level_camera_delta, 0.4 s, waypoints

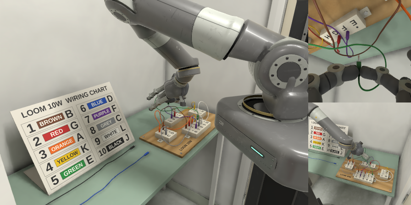R 75 415 1017, -23 77 60, -95 -5 -29, 1, tips 0 -14 158, 30 94 176, 0 10 161, -30 94 177. Base. Camera 562, 0 38 92, 100 -1 0

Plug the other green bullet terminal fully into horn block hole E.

R500543499516531501499t500511493i500500500m500483490r500501500
